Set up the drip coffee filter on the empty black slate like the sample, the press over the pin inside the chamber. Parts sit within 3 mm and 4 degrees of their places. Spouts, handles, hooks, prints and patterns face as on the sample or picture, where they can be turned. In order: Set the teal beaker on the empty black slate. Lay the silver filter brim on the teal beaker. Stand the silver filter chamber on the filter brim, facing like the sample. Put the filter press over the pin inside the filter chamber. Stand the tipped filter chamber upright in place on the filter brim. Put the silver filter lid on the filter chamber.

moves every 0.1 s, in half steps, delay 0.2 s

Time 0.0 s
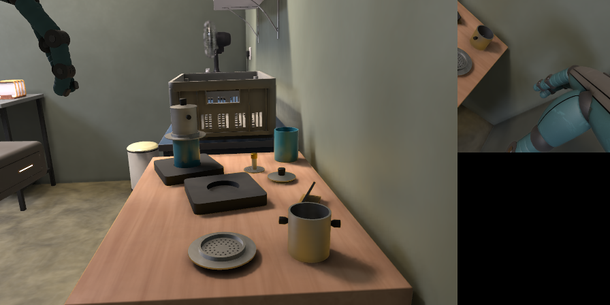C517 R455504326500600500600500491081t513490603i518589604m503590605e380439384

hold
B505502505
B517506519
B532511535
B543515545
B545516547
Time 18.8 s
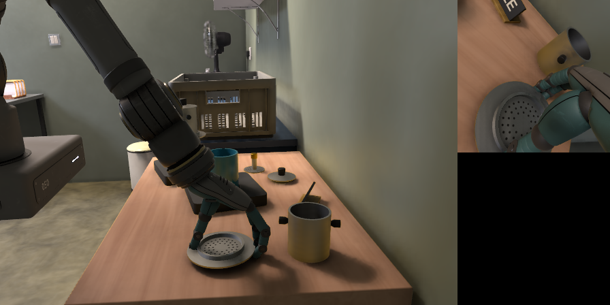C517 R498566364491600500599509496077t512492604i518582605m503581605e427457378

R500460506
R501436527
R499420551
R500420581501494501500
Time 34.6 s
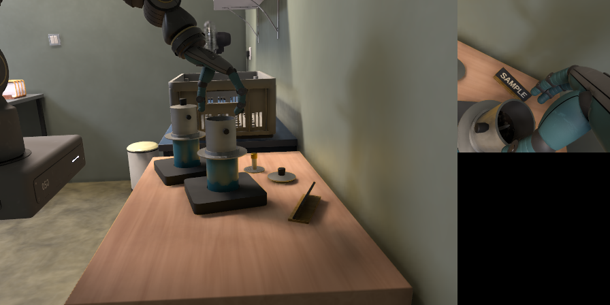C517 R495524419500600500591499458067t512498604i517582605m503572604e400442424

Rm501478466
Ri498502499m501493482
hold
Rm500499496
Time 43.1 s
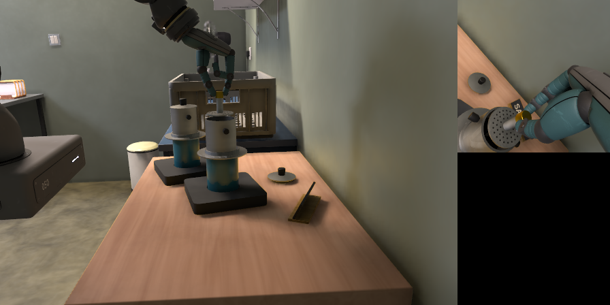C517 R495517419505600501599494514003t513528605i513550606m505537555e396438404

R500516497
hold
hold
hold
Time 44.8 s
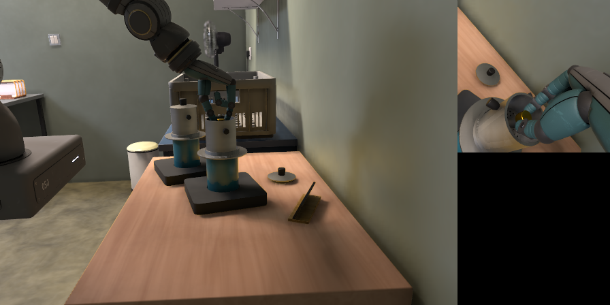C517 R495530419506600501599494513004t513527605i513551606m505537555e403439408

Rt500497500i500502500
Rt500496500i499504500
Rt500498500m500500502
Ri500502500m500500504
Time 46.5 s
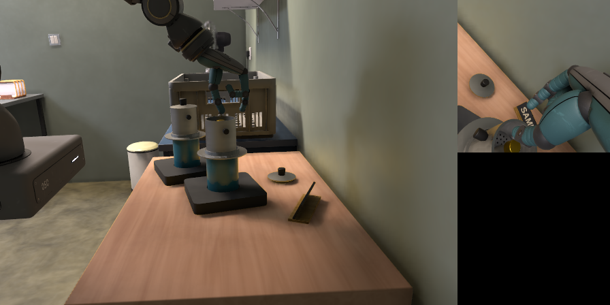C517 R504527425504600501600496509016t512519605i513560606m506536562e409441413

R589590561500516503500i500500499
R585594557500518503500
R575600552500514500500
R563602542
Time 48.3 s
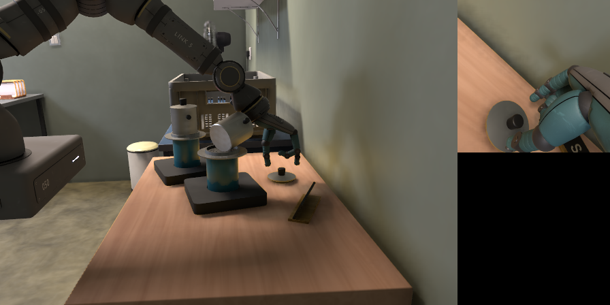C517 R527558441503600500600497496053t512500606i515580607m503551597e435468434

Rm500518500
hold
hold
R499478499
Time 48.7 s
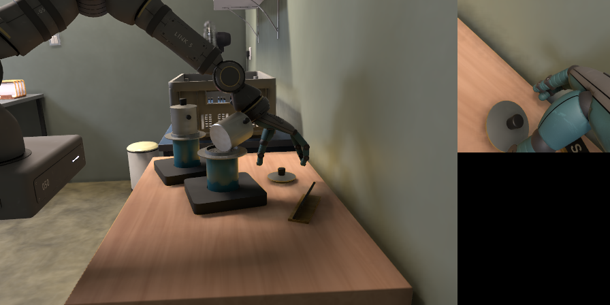C517 R527558441503600500600497496081t512490603i517588605m503588606e435468434

R500452497
R500416497e470464498
R499388499
R496368496
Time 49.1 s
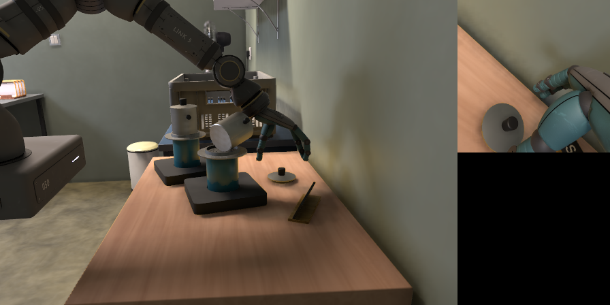C517 R527552440503600500600497496081t512490603i518588605m503589605e433465434

R492360494
R488358487
R482362484500502503500t500505502i500497501m500498500
R482386484493508510500i500496501m500495500
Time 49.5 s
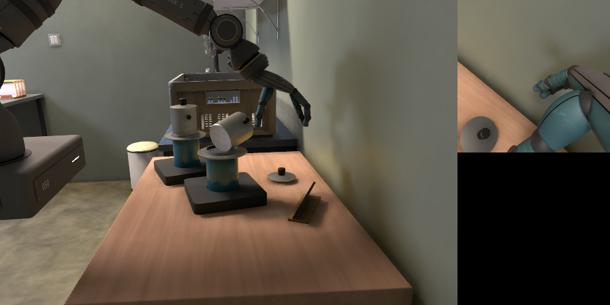C517 R526531440503600500600497496081t512490603i518588605m503589605e425456432

R481416483485514520500
R482446484478520526500t500503501i500501500m500501500
R482466484474524531500t500506501i500501500m500501500
R479482484473526532500t501500500i500504499m500498500
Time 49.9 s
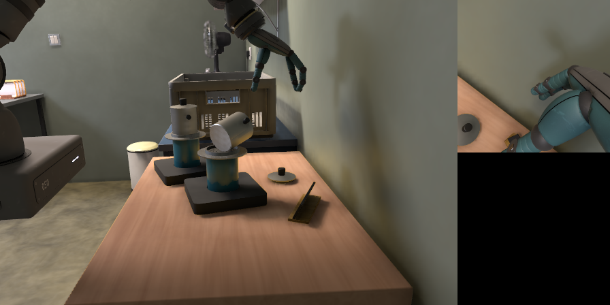C517 R522515437495600494599505490076t512495605i517582607m503585605e422454431

R478496483471526533500t501500500m500499500
R474508478471526533500t500503501i500499500m500498500
R472518477473526532500t500505501i500497501m500498500
R472524477473526532500
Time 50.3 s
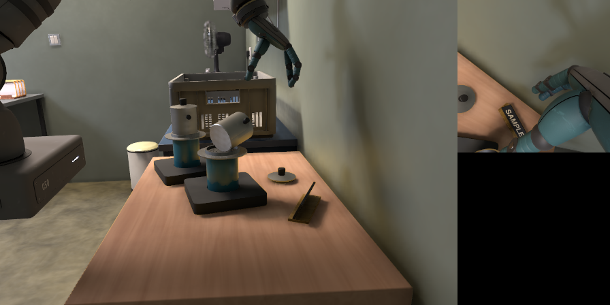C517 R518514434475595481595519474076t513497605i517585606m503585605e427460435

R476528478473526532500
R481526480472528535500t500494498i500502499m501500500
R482526481474526533500t500496499i500503499m500499500
R478532480477524531500t500501500i500501500m500498500
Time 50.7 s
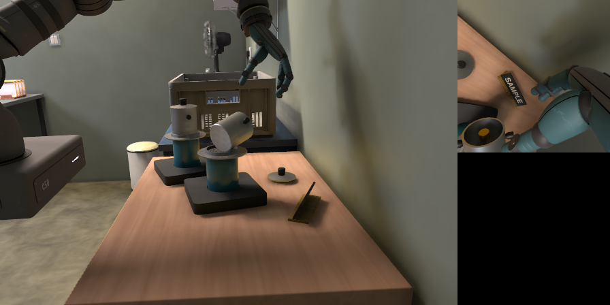C517 R514517431456585472585530457070t513500606i517582606m503583605e434470437

R472540477480520525500t500497499i500504499m500501500
R472546477486514517500i500501499m500501500
R475546480i500501499
R482534487
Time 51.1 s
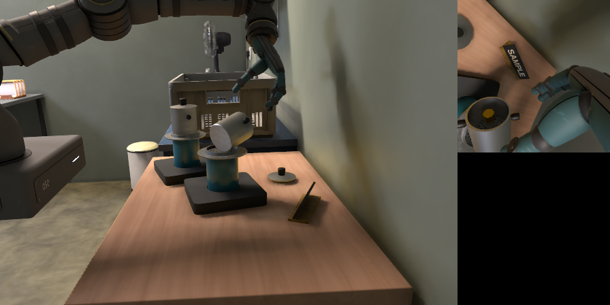C517 R509523427440574469574536444074t513497605i517584606m503583605e441480435

R490520493
hold
hold
hold
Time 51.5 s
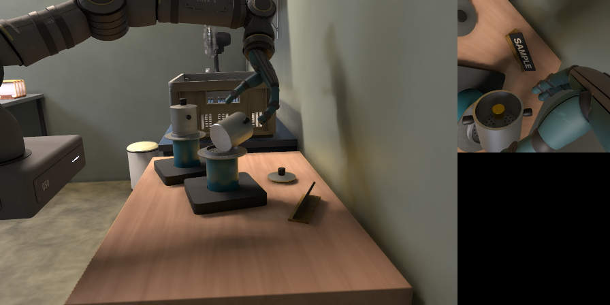C517 R507527426439572468573536442076t513495604i517584605m503583605e439479437

hold
R496510499
R492520500
R484530501
R484534501
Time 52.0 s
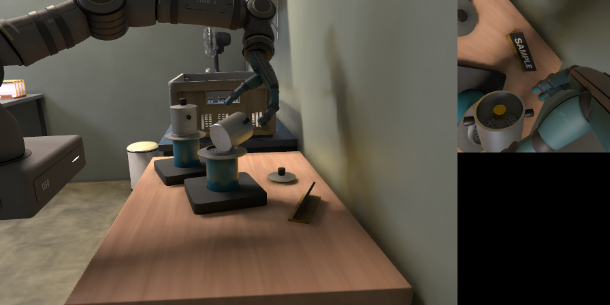C517 R507529426439572468573536442076t513495604i517584605m503583605e439478438

R483536500
R484532501
R489522500
hold
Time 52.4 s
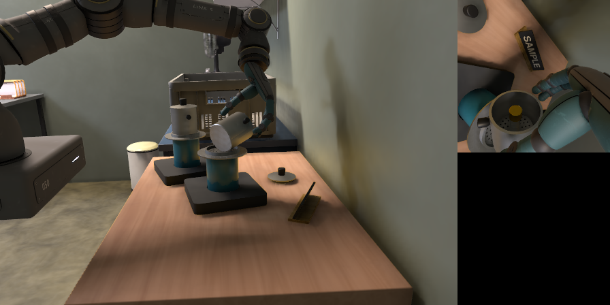C517 R504534426439572468573536442076t513495604i517584605m503583605e436477440

R497504497
Rt500504500i500497500m500498500
Rt500506500i500495500m500495500
Rt500506500i500495500
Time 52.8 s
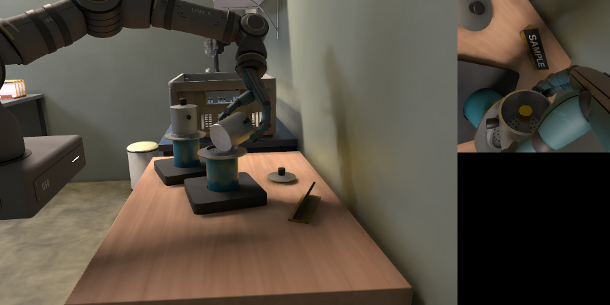C517 R503536426439573468573536442075t513496604i517583605m503583605e436477441

Rt500506500i500495500m500495500
Rt500506500i500495500m500495500
Rt500506500i500495500m500495500
Rt500506500i500495500m500495500
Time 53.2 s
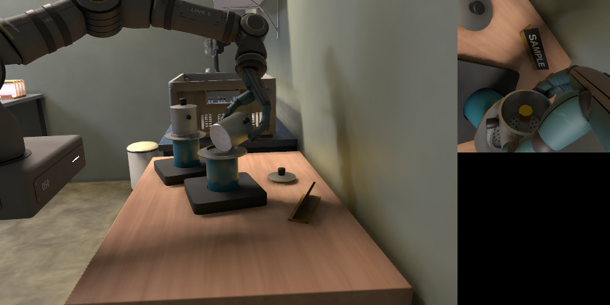C517 R503536426439573468573536442061t513503604i517576605m504577605e436477441

Rt500505500i500495500m500495500
Rt500501500i501500500m500495500
Rt500505500i500497500m500499499
Rt500512499i500493500m500498499
Rt501520498i500489499m500496499
Ri500488499m500494499
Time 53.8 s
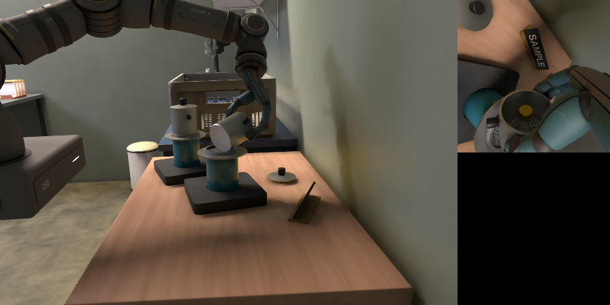C517 R503536426439573468573536442054t513506604i518573605m504573605e436477441

Rt501520498i500487499m500492499
hold
hold
R500486500
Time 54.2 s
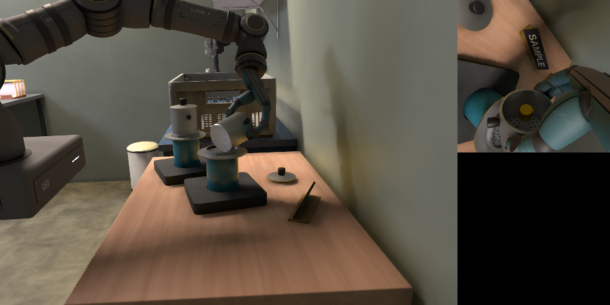C517 R503536426439573468573536442052t513508604i518572605m503573605e436477441

R500474497503500497500
R497468494509504489500e479470504
R495468491515506480500
R490470490520508472500
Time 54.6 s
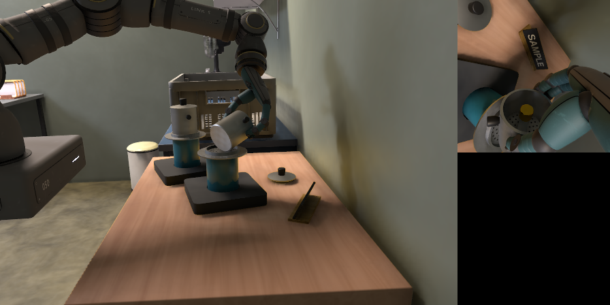C517 R503534426440573469573536442052t513508604i518572605m503572605e435475441

R488470487523510467500
R486474486525512462500
R483478486526512461500
R483482486528512462500
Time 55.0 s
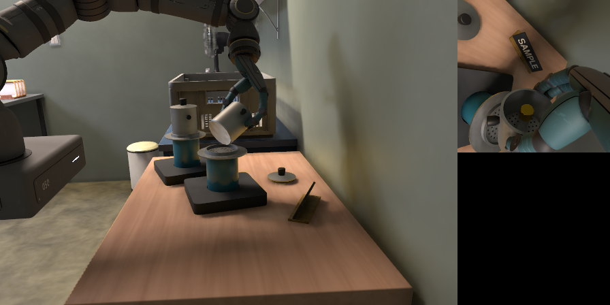C517 R502529425451585480576531443052t513508604i518572605m503572605e426464441

R483484486528510462500
R486488486526510464500
R485490487525510462500
R485494487525512462500
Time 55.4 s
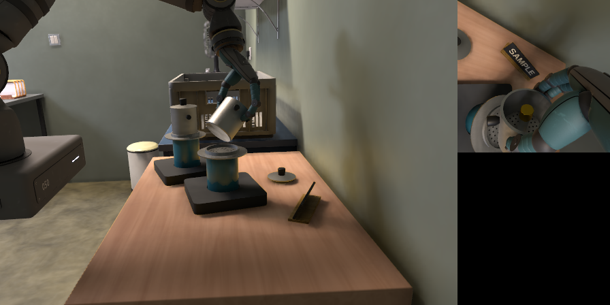C517 R500527424469595496578523442052t513508604i518572605m503572605e416454437

R483494486528512462500
R483498486528512462500
R486500486528510462500
R485502487528510462500
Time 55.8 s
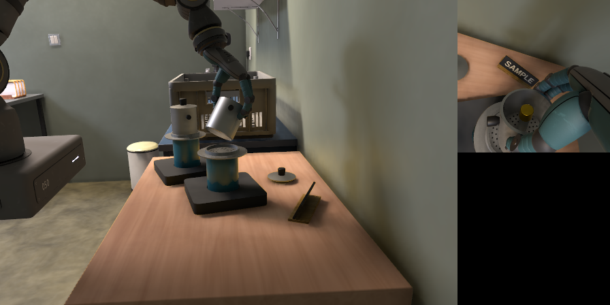C517 R499526422491599512578515440052t513508604i518572605m503572605e407446432

R485504487528510462500
R485508487528512462500t502520497i498487499
R485510487526512464500
R486512488526512464500
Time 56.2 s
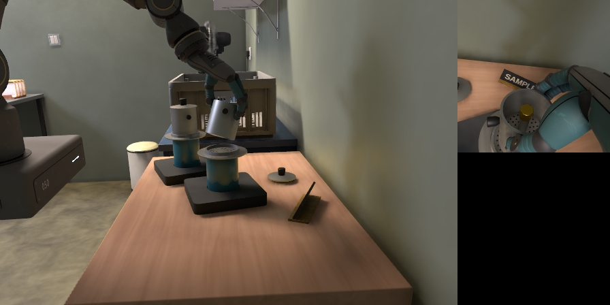C517 R497526421513596527577508437052t513508604i518572605m503572605e400442425

R486512488526510464500
R487510490522510468500
R492508491516508476500
R494504494510504485500
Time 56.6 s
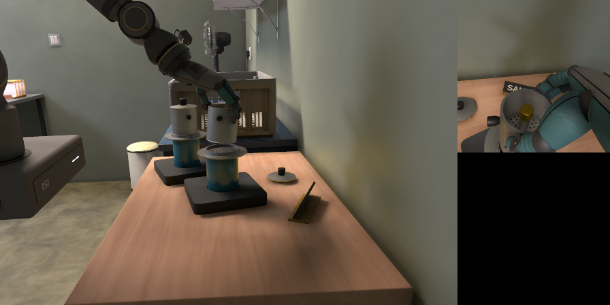C517 R495528419533586539574502433052t513508604i517572605m503572605e397440421

hold
hold
hold
R501500499
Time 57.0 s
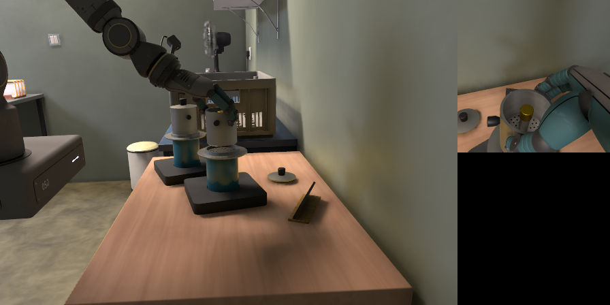C517 R494528419542580543572499431052t513508604i517572605m503572605e397440420

hold
hold
hold
R501500499499494501500
R501500499499488501500
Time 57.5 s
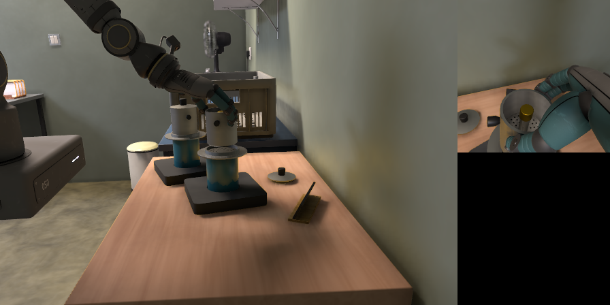C517 R494529419542580543572499431052t513508604i517572605m503572605e397440420

R503502497499478501500t500519498m501493500
R504500496499470499500
R506496494499464499500
R506492494497460497500
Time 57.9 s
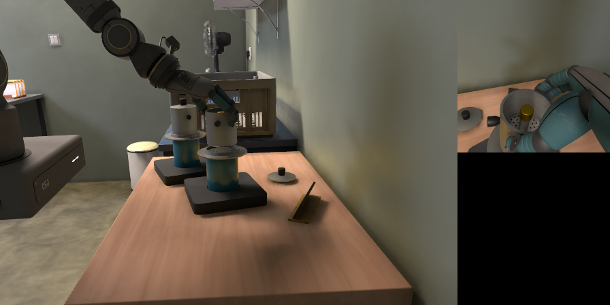C517 R494529419538581545577499437052t513508604i517572605m503572605e399439413

R504494496497460500500
R501498496497460500500
R500502497497468503500
R499502499499474501500
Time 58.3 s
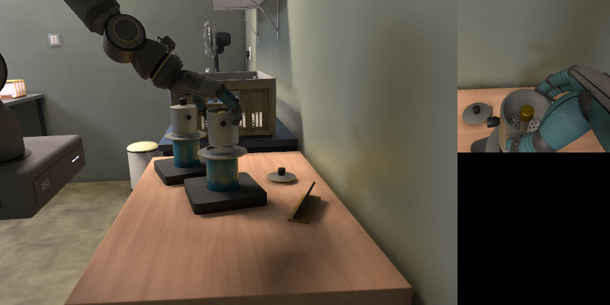C517 R495528418529581551589497454052t512508604i517572605m503572606e401439408

R499502499
hold
hold
hold
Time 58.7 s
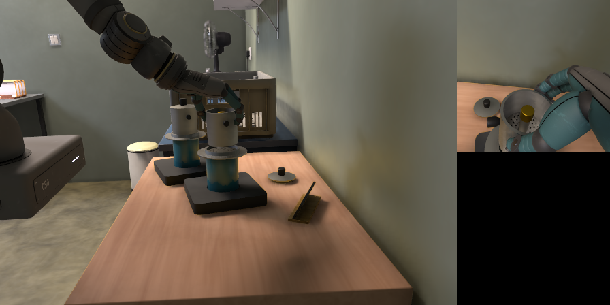C517 R495529418521582553594497467052t512508604i517572605m503572606e403439408

hold
R501500499499500501500
R501502499497500503500
hold
R499504499497500503500
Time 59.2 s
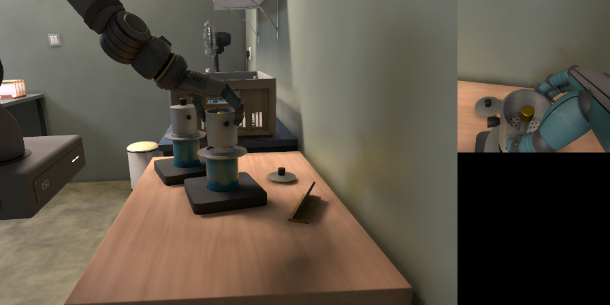C517 R495529418521582553594498467052t512508604i517572605m503572606e403439409

R499504499497500503500
R500508500497502503500
R501512499t502520497i500487499
R501516499
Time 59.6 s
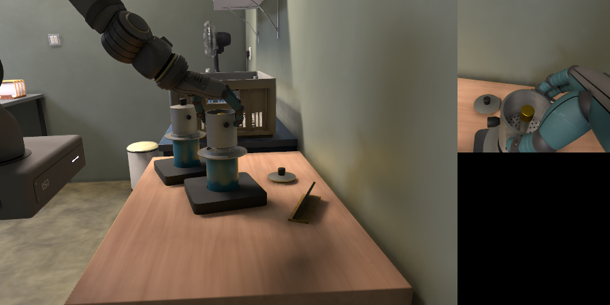C517 R495530418519583552594498467052t512508604i517572605m503572606e404439409

R500514497499500501500
R499512499
hold
hold
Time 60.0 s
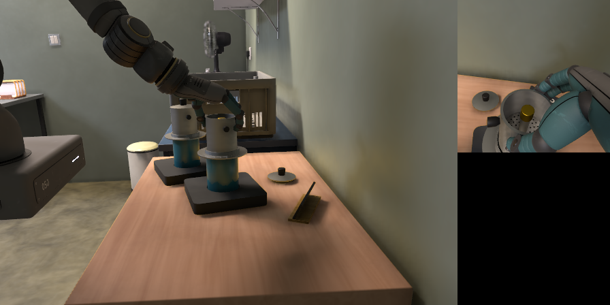C517 R495532418519584551594499467052t512508604i517572605m503572606e405440410

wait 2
Rt501510500i500493500m500497500
Rt499500500i499500500m500499500
Rt500499500i500501500m500501500
Rt500499500i500502500m500502500
Rt500499500i500502500m500503500
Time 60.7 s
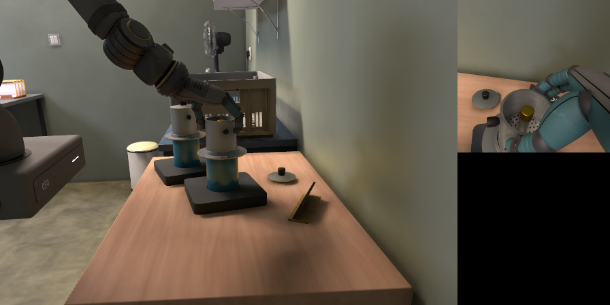C517 R494533418519584551594499467056t512505604i517574605m503574606e406440410

Rt500498500i500503500m500503500
Rt500491500i500508500m500508500
Ri500507500
Rm500504500
Rt500498500i500501500
hold
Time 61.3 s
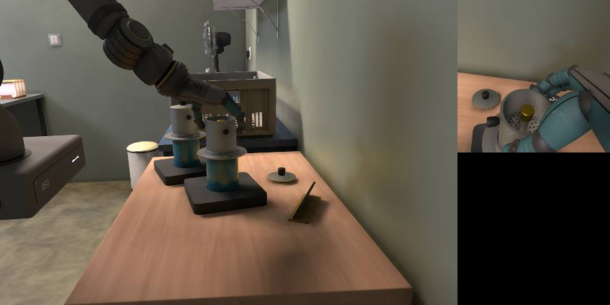C517 R494533418519584551594499467071t512497604i517581605m503581606e406440410

Re502498487
Re500498477
R501500499e499498473
Re499500473
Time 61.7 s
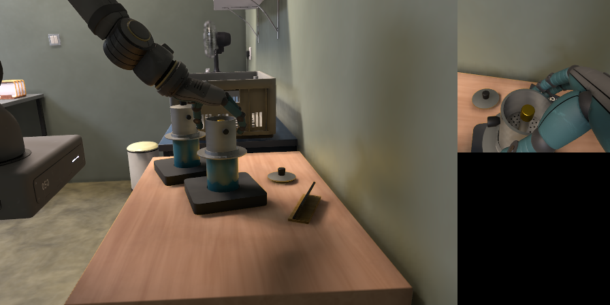C517 R494533418519584551594499467073t512497604i517582605m503581606e406440409

hold
Re498500477
hold
Re499500476
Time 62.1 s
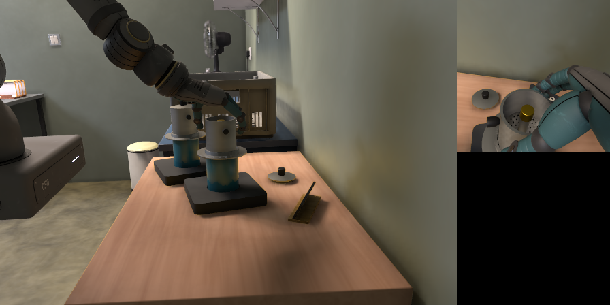C517 R494533418519584551594499467072t512497604i517582605m503581606e405440405

hold
Re499500476
hold
Re499502476
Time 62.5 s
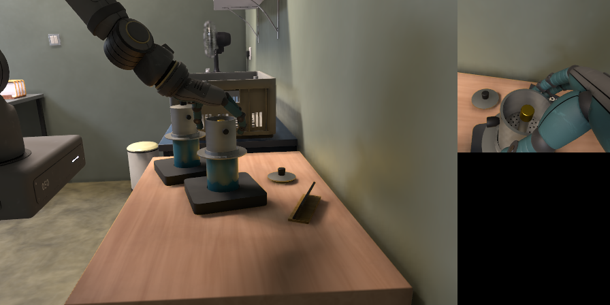C517 R494533418519584551594499467072t512497604i517582605m503581606e405439402

Re500502475
hold
Re501502472
Re499504470
